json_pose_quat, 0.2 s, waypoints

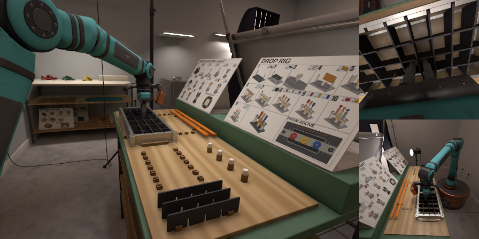R 662 535 45, 0 0 -100, 18 98 0, 20. Camera 314 -360 299, 52 81 -27, 85 -53 5
{"arm": {"position": [0.662, 0.535, 0.045], "rotation": [0.001, -0.088, -0.996, 0.002], "gripper": 0.020}}

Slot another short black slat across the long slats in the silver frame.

{"arm": {"position": [0.662, 0.535, 0.046]}}
